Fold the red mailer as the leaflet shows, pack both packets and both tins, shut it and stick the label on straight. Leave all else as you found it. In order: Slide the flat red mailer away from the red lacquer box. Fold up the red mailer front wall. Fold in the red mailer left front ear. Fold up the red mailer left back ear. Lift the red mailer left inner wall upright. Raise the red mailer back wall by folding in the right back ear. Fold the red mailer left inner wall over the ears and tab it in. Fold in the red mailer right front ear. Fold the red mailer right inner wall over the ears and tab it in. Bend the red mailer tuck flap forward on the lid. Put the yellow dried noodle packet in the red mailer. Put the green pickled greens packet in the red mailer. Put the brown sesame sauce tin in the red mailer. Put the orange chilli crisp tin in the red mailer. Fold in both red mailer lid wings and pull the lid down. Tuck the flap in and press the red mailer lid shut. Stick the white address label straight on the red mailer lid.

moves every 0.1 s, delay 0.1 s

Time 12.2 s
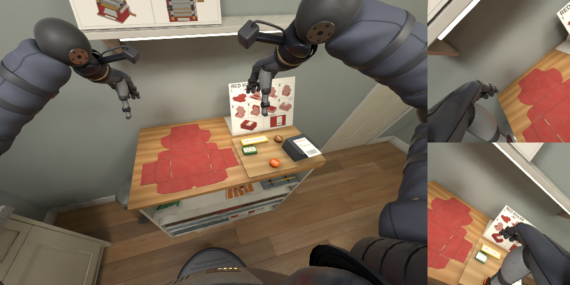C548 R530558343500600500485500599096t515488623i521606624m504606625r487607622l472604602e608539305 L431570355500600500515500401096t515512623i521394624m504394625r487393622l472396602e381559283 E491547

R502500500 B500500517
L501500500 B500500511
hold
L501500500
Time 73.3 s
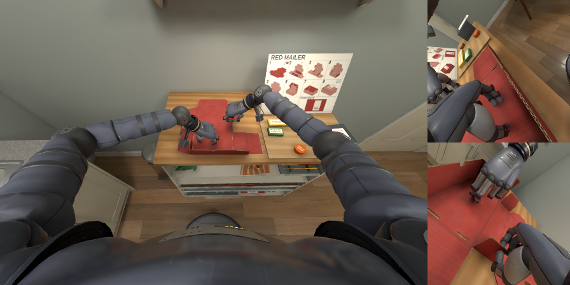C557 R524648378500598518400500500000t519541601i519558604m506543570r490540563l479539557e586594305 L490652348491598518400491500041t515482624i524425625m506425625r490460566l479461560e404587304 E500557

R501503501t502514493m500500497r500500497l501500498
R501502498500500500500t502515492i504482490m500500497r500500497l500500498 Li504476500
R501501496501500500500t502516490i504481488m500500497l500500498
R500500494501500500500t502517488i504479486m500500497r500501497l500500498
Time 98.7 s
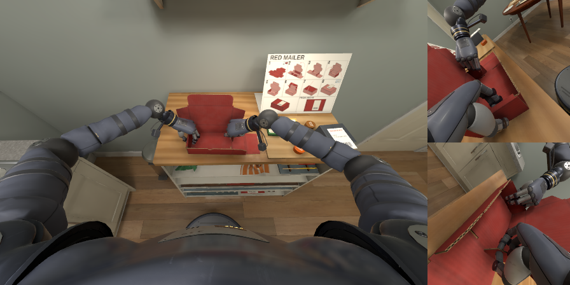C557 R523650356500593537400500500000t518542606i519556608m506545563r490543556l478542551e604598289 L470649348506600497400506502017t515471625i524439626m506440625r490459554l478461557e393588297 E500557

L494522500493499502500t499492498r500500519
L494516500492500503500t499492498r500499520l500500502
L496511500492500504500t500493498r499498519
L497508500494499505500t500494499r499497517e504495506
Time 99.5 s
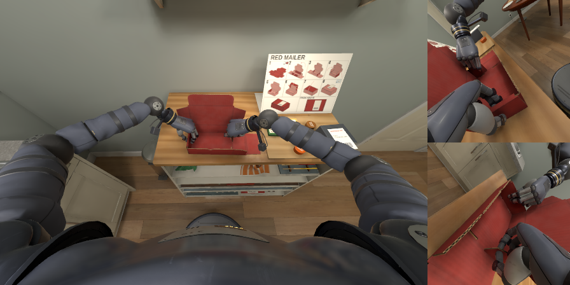C557 R523650356500593537400500500000t519542605i519556608m506545563r490543556l478542551e605598288 L469647347501600495400501500009t514463624i524439626m506439625r490461569l478461560e392585297 E500557

Lt501502500
L501513499496501502500t500503500i500501499m500501499
L501512500t500497501r501498500
L501512501496502502500t500497501i500501500m500501500r501499497
L501512501496503502500t500496500i500499500m500501500
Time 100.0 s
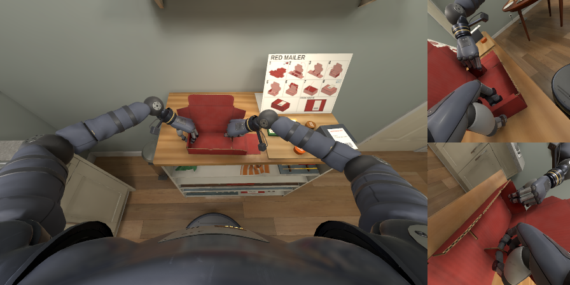C557 R523650356500593537400500500000t519542605i519556608m506545563r490543556l478542551e605598288 L469647347502600495400502500011t515465624i524439625m506438625r490460569l478461560e392585297 E500557

L499510501497502503500t501492497i500503499m500503499l501500499
L498509501497500504500t503474489i498511496m499511495r500500499l501500498
Lt506461478i497518492m499517490r500499498l501500497
L498509501498500503500t507457474i497518492m499518490r500499498
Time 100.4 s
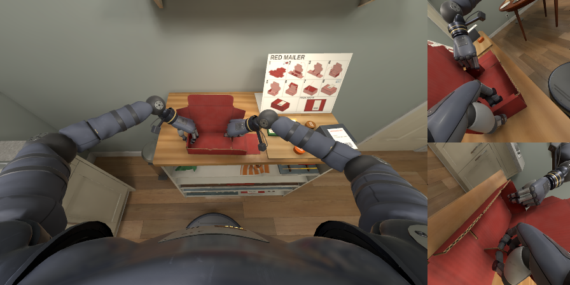C557 R523650355500593537400500500000t519542605i519556608m506545563r490543556l478542551e605598288 L469648347498600493400498503006t515463624i523442624m506442624r490459563l479461559e394585298 E500557

L498508501i497518492r500499498l501500497
Rt506523478i504480487 L498508501498499502500r499499498
Lr499499498l500500498
Lt507459475r500500498l500500498
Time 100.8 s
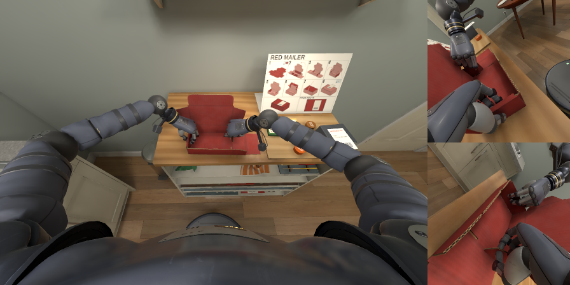C557 R523650355500593537400500500000t519542605i519556608m506545563r490543556l478542551e605598288 L469648347495600493400495503003t514461624i523443624m501443623r490457560l479461556e395584299 E500557

hold
Lt506459475r500500498l500499498
L498509501
L498511501
L499513501m504517491r500500498l500499499
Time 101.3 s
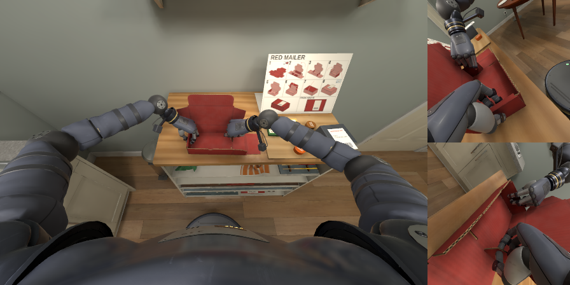C557 R523650355500593537400500500000t518542605i519556608m506545563r490543556l478542551e605598288 L469648347495600492400495503003t514461624i523443624m501443623r490456557l479460553e395585299 E500557

L499516501499499500500
L499517501499500499500
L499519500499500498500t506459475m498516492l500499499
L499520500
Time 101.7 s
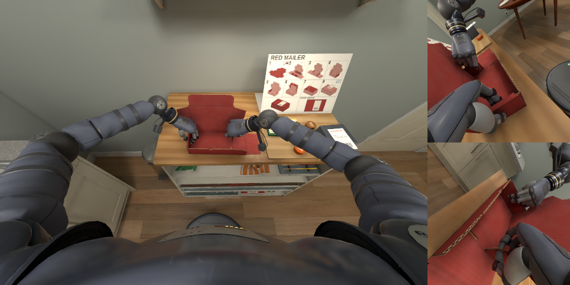C557 R523650356500593537400500500000t518542605i519556608m506545563r490543556l478542551e605598288 L469648348497600493400497503003t516461624i523443624m508443623r490456556l478459552e395585299 E500557

L498521500498500498500
hold
hold
Lt504467483i498512495m498511495
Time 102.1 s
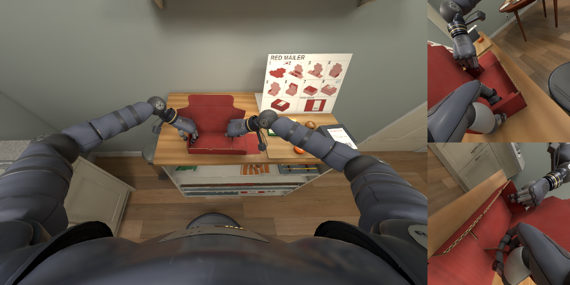C557 R523650356500593537400500500000t518542605i519556608m506545563r490543556l478542551e605598289 L469649348500600494400500504003t516462624i523444623m508444622r490456555l478458551e395586299 E500557

Lt501488496i499504499m499504499
L498521499t500501500i500499500m500499500
Lt500501500i500498500m500498500
hold
Li500499500m500499500r500500501
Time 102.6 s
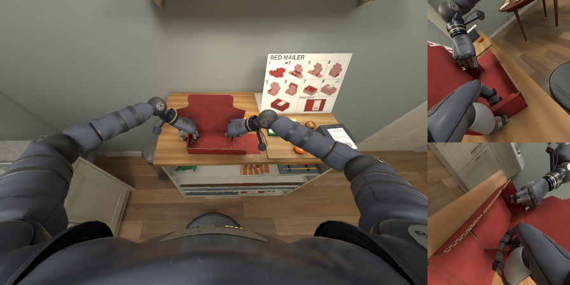C557 R523650356500593537400500500000t518542605i519556608m506545563r490543556l478542551e605598288 L470649348500600495400500504008t516467625i523444623m508444622r490457553l478458551e394586298 E500557

Li500502500m500501500
Lt500495498i500503500r500499502
R500504502 Lr499499503
Lt499493498r499499504
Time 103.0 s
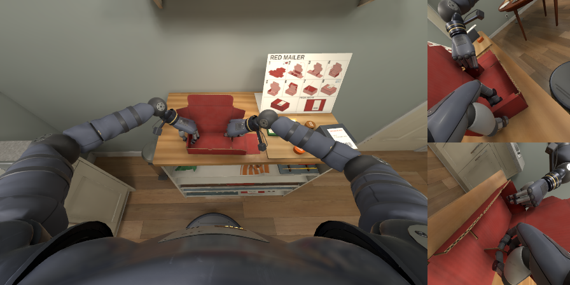C557 R523650356500593537400500500000t518542605i519556608m506545563r490543556l478542551e604598288 L470649348500600495400500504009t517469625i523445624m508444622r490457552l478458551e394586298 E500557

L494517499496499499500t499492498
Lr500498505
L494517499495499499500t499491498
Lt499490497
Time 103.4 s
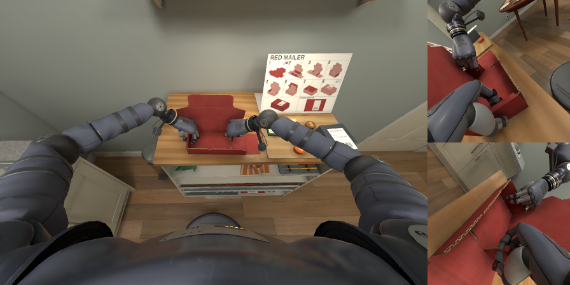C557 R523650356500593537400500500000t518542605i519556608m506545563r490543556l478542551e605598288 L470649348501600495400501504008t516468625i523445624m508444622r490457553l478458551e394587298 E500557

L495518499r499498505
Lt500490497r499498505
Lt500489497r499498506
Lt500488496r499498506
L495521499495499500500t500487496
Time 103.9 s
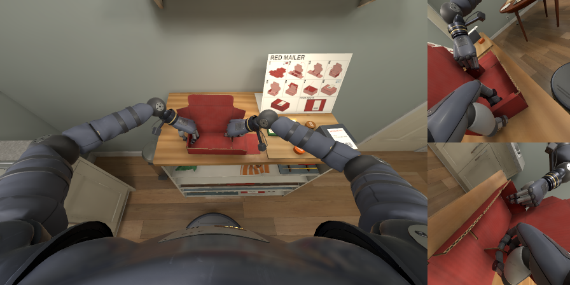C557 R523650356500593537400500500000t518542605i519556608m506545563r490543556l478542551e605598288 L470649348502600495400502504007t516467624i523445624m508444622r490456554l478458551e394587298 E500557

L496523499495499499500r499497506
L495525499t500486495r499497507
L495527499494499500500i499501499
L495528499t500485495
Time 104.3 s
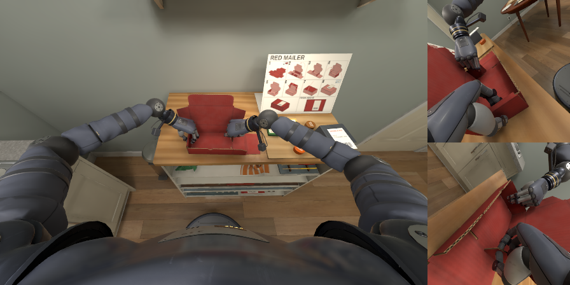C557 R523650356500593537400500500000t519542606i519556608m506545563r490543556l478542551e605598289 L470649349504600497400504503007t516467624i523445624m508444622r490456555l478458551e394587298 E500557

L495530498493500500500
Lt500484495r499497507
L495529498492499500500t500484494i500501500
L496524498492499501500t500483494
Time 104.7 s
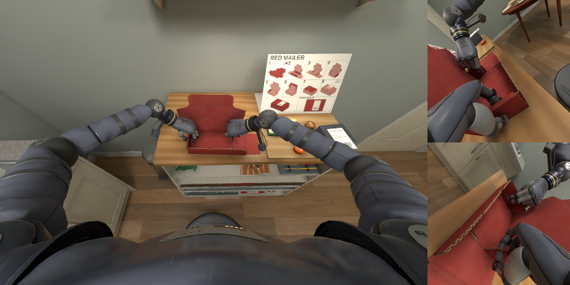C557 R523650356500593537400500500000t519542606i519556608m506545563r490543556l478542551e605598289 L470649349505600498400505504007t516466624i522445623m508444622r489456555l478458551e393588297 E500557

L497519498492499502500i500502500
Rt506523477i505481488 L497519499492500502500t500483494
L498519499i500503499m500501500
Lr500498505
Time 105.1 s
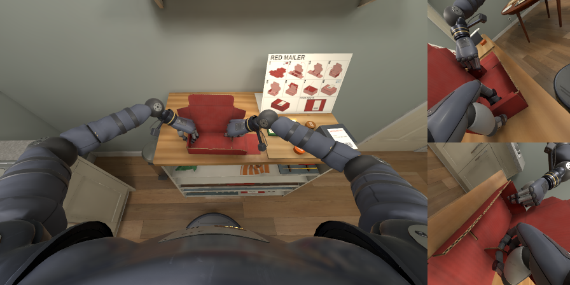C557 R523650356500593537400500500000t519542605i518556608m506545563r490543556l478542551e605598289 L470649348505600497400505503006t516464624i523443624m508443623r489455557l478458551e393587296 E500557

Lt501484494i500504498m500502499
Lt500489497i500500501m498499501r500502513l501503509
L498518498t501485495i499504499m497503499r500504508l501502507
L498516498494499503500t502476491i498509497m498508497r500503505l501501503
Lt503473488i498511495m499510495r500501501l501499498
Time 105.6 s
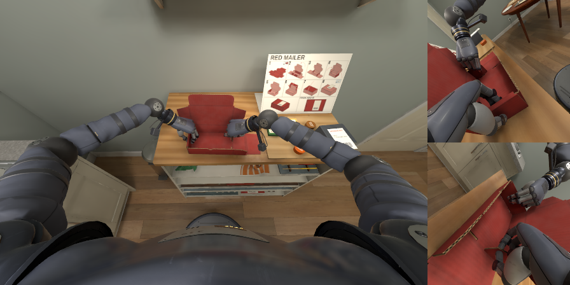C557 R523650356500593537400500500000t519543605i518556608m506545563r490543556l478542551e605598289 L470648348505600497400505503006t515464624i523443625m507442624r490457558l478461557e393587296 E500557

L497517499494500503500i498511495m499510495r500500499
R501504503 L496518499m499509496l501499498
L496519499r500501500l500499498
L496521499496499500500t503472488l500499498
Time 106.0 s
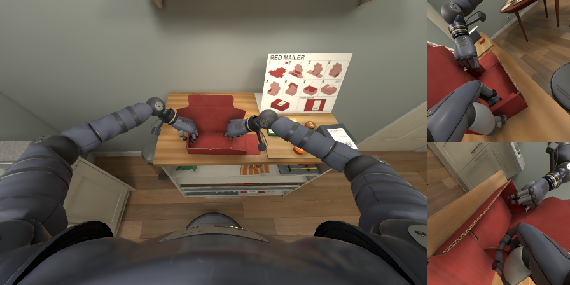C557 R523650356500593537400500500000t519543605i518557608m506545563r490543556l478542551e605598288 L470649348502600495400502503004t515465624i523446624m506446623r489456556l479460555e394587297 E500557

L495524499496499499500l500499498
L495525499
L494527498495499499500
L494528498
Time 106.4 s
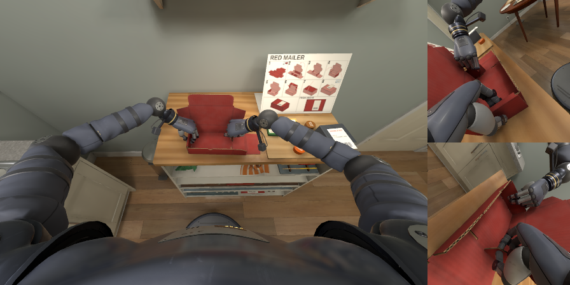C557 R523650356500593537400500500000t519543605i518557608m506545563r490543556l478542551e604598289 L470649349502600495400502504004t515465624i522447623m506447622r489456555l478459552e394587298 E500557

L494529498495498499500
hold
L494528498
L494523498
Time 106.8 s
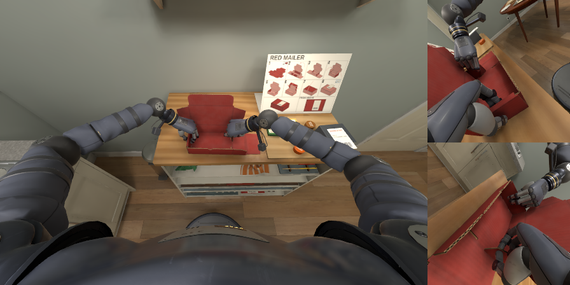C557 R523650356500593537400500500000t519543605i518557608m506545563r490543556l478542551e604598289 L470649349503600496400503504004t516466624i522447623m506447622r490457555l478459552e394588298 E500557

L494518498
L494517498
hold
hold
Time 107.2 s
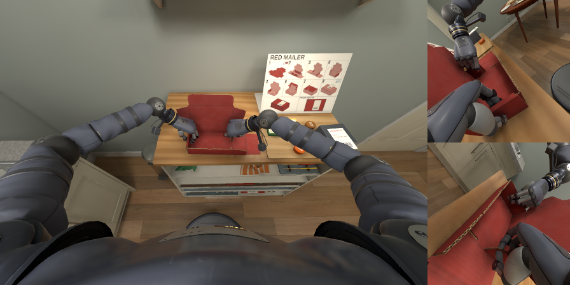C557 R523650355500593537400500500000t519543605i518557608m506545563r490543556l478542551e604598288 L470649348502600495400503504004t515466624i522447623m506447622r489456555l478459552e394587297 E500557

Rt503513490i502489495
R500503503t501500500i500499500
R500502503t500498500i500501500
R500500503t500497500i500503500
R499490503t500496500i499504500
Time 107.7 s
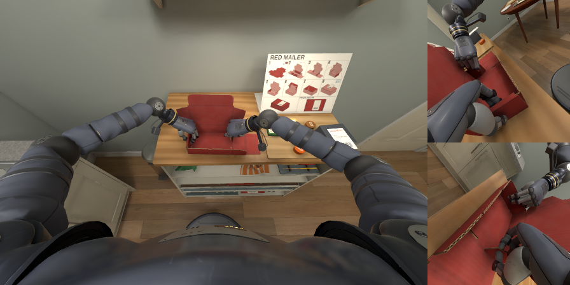C557 R523650356500593537400500500000t519542605i518557608m506545563r490543556l478542551e605598288 L470649348503600495400503504004t515466624i522447623m506447622r489456555l478459552e394587297 E500557

R498481502t500490501i499508500m500500502r500499502l500499501
R495477498500501500500t498484501i498514499m500498507r500496503l500499503
R491480491500502500500i499511499m500498508r500499505
R482485480500504500500t498490500m500499507r500499504l501499506
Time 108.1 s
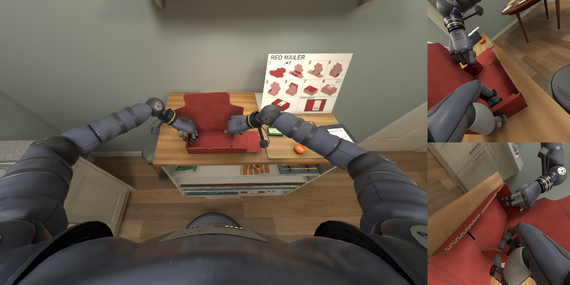C557 R523643355501593537400500501009t518531606i517566608m506544565r490541557l478541552e606596289 L469649348503600494400504503003t515465624i522446623m506446622r490457554l478459552e394588297 E500557

R474490470500505500500m500500505r500501505
R467495465500506500500r500499505l500500503
R463498466500505500500l500500502
R459502472500504500500m500500501r500500502
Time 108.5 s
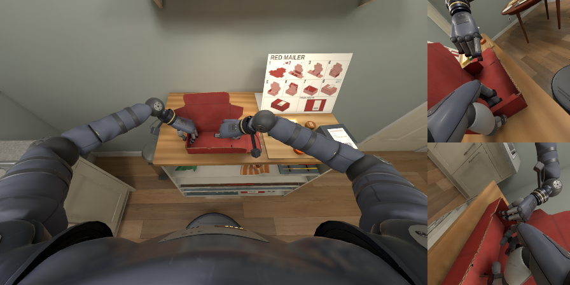C557 R512637342503593538400500508021t517522606i517572607m506543573r490541564l478540558e604598288 L469649348504600494400504503003t515465624i522446623m506446622r490457554l478459552e393588297 E500557

R457507477r500500501
R458512482499501500500l501499501
R462516488
R473522495
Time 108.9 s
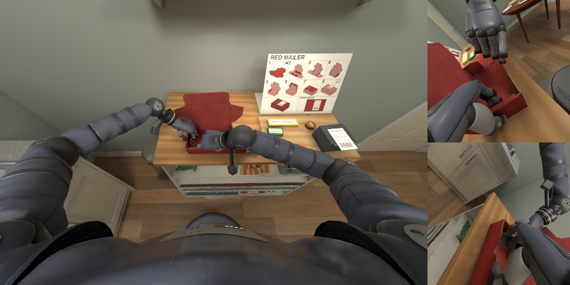C557 R494639330505593538401500512021t517522606i517572607m506543574r490540566l478539559e591608290 L469649348504600494400504503003t515465624i522446623m506446622r490457554l478459552e394588296 E500557

R485524501
R494518507
R498511511
R499506512
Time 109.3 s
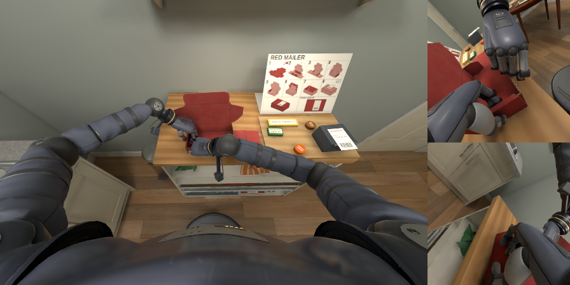C557 R486647329505593537401500512021t517522606i517572607m506543574r490540566l479539560e584613290 L469649348504600494400504503004t515465624i522446623m506446622r490457554l478459552e394588296 E500557

R500503511
R501502511m500501501
R501502511
hold
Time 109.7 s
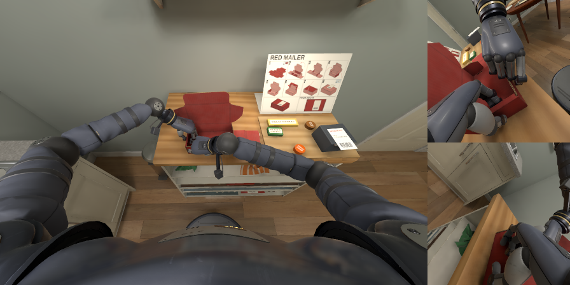C557 R485648332504593538401500511021t517522606i517572607m506543574r490540566l479539560e583612291 L469649348504600494400504503003t515465624i522446623m506446622r490457554l478459552e394588297 E500557

R501502509
hold
Rm501502502
hold
L498520498
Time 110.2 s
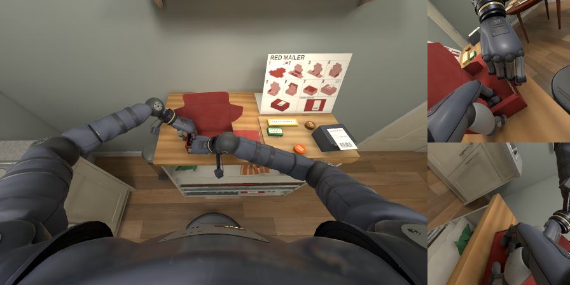C557 R485648332504592538401499511021t517522606i517572607m506543574r490540566l479539560e583612291 L469649348504600494400504502003t515465624i522446623m506446622r490457554l478459552e394588297 E500557

L498522498e503505500
L498524498
L498525498
L498527498
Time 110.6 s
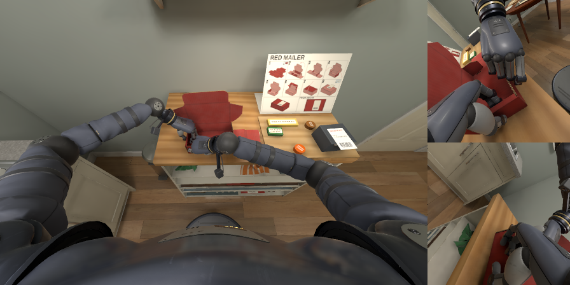C557 R486648332504592538401500511021t517522606i517572607m506544574r490540566l479539560e583612292 L469649349504600494400504503003t515465624i522447623m506447622r490457554l478459552e394587298 E500557

L498527498
L498527498
Rr500500501 L498528498
hold
Rm500501502
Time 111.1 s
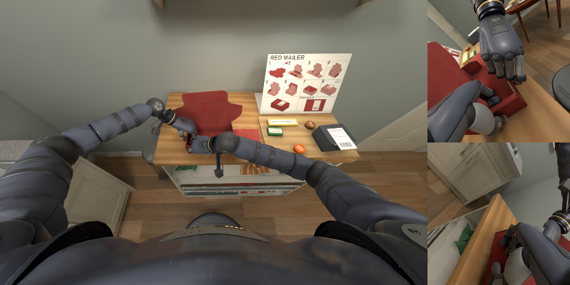C557 R486648333504592538401500511021t517522606i517572607m506544574r490540566l479539560e583612292 L469649349504600495400504503003t515465624i522447623m506447622r490457553l478459552e394587298 E500557

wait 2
Lt502475490i499506498m500505498r500499503l500500499
L499527498t502477492i499505499m500503499
L499528497t502479492i500504499
Rm500501501 L499527497t501480493i500503499m499502500
L499527497t501481493i500502499m500501500
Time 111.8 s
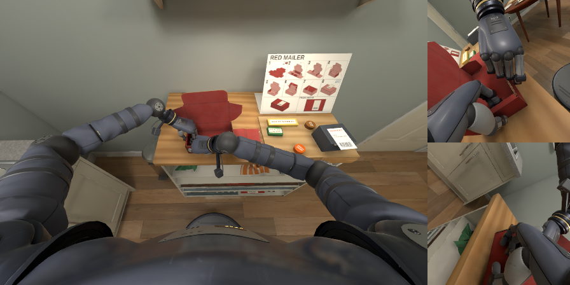C557 R486648333504592538401500511021t517522606i517572607m506544575r490540566l479539560e583612292 L470650349503600496400503503004t516467625i523447623m506447622r490457552l477459551e394587298 E500557

L500527497t501481494m500501500
Lt501482494
L499527497i500501500
hold
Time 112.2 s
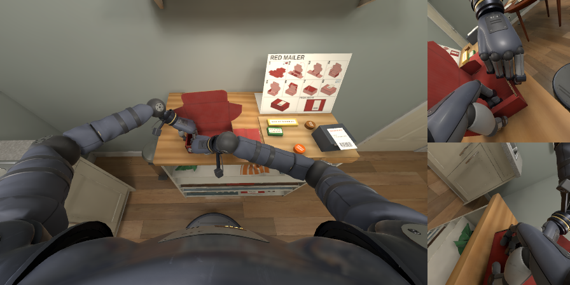C557 R486648333504592538401500511021t517522606i517572607m506544575r490540566l479539560e583612292 L470650349503600496400503503006t516468625i523447623m506447622r490458551l477459551e394587298 E500557

Rm501501500r499500502
hold
hold
Rr500500502 L497513499
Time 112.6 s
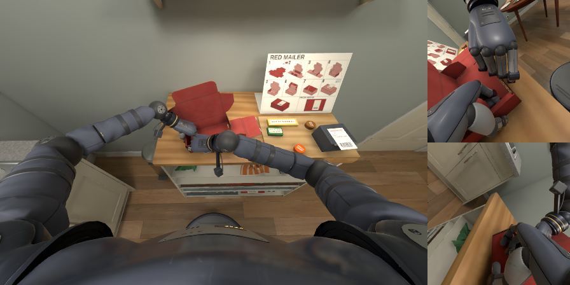C557 R485647333504592538401499512022t517522606i517572607m507544575r490540566l479539560e583611291 L470653347502600494400502503005t516468625i523447623m506448622r490456555l477459551e395588297 E500557

Lt500482494m500499500
R500505502 Lt500487496
R500505499 L497509499498500499500t500495499i500501500m500500501
R501504495 L497506500t500501500i500499500m500499500
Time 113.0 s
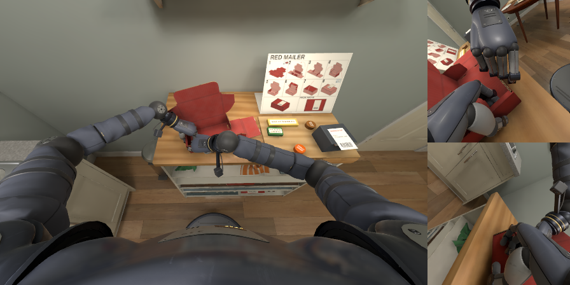C557 R485647333504592538401499512022t517522606i517572607m507544575r490540566l479539560e583612291 L470654347502600492400503503005t516468625i523447623m506447622r490456556l477459551e395589297 E500557

R500503491m499499500 L497504500499500499500t500502500i500498500m500498500
R500499490 L497502500t500503500i500496500m500496500
R501493491 L497501500t500504500i500495501m500495501
R502488493r500500499 L498500500t499505500i501489502m500490502r500502503l501501504
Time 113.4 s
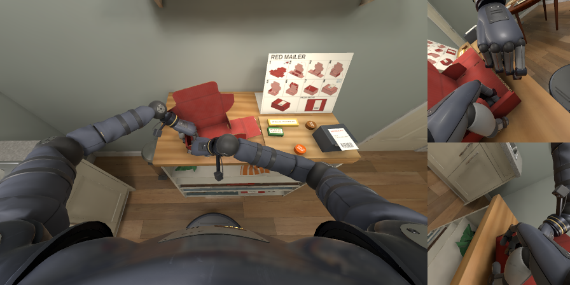C557 R486647328505593537401500512021t517522606i517572607m506544575r490540567l479539560e584612289 L470653347503600491400503504011t516471625i523445623m506445622r490456556l477459551e395589296 E500557

R505483495 L499499500500500499500t499503499i501486502m500488503r500502504l501501503
R510480497 L499498500500500498500i501486502m500487503r500502507l501502506
R521483502 L499496500501500497500i501490501m500490502r500504508l500500503
R531488506 L499494499501500497500t499499500i500499500m501492502r500503509l500500503
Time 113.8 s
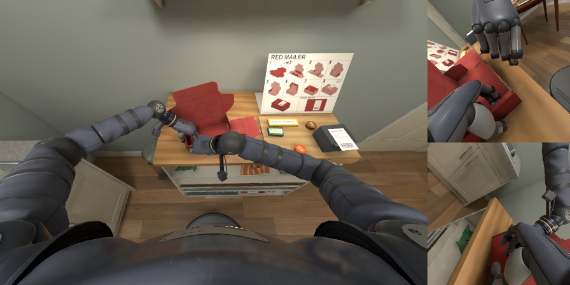C557 R489639326504593537401500512021t517522606i517572607m506544575r490540566l479539560e586611290 L469652347505600492400505504028t516474624i524430625m506433625r490458561l478461556e395589296 E500557

R536490507 L499492500501500496500i500503500m500499500r500500505
R537490507 L499491500501500496500i500505500m500503500r500499502l501500502
R537490507 L498491500501500497500t500499500r500500499
R534491507 L498491500501499497500m500503500r500500498
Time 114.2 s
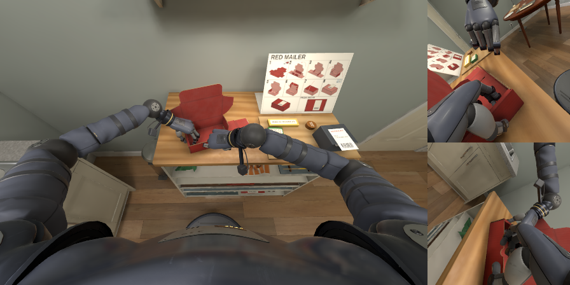C557 R505635330505593537401500512021t517522606i517572607m506544575r490540566l479539560e599604287 L469649347510599493401510504028t515474624i524432625m506431625r490460568l478460558e393588294 E500557

R520495505 L499491499502499499500l500501501
R506498502 L499492499502500501500
L499495500
hold
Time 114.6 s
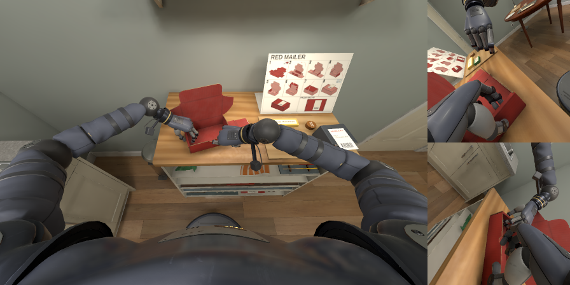C557 R513632331504593537401500512021t517522606i517572607m506544575r490540566l479539560e607599284 L469645347511599496401511504026t515474624i524433625m506433625r490460566l478461559e390587293 E500557

R500501500
hold
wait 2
R499500499
R499499498
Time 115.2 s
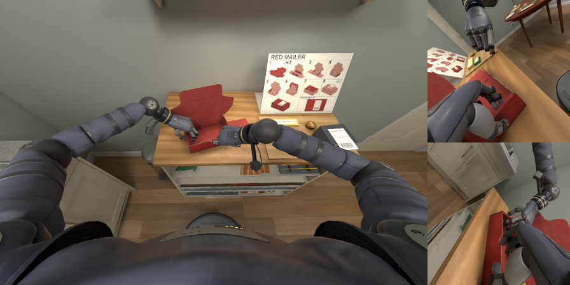C557 R513633331505593537401500512021t517522606i517572607m506544575r490540566l479539560e607599284 L469645346511599496401511503026t515474624i524433625m506433625r490460566l478461559e390587293 E500557

R499499497
hold
hold
hold
R503500498498507501500t499493502i499507502 L500500500501500502500t500495500i500505500m500505500
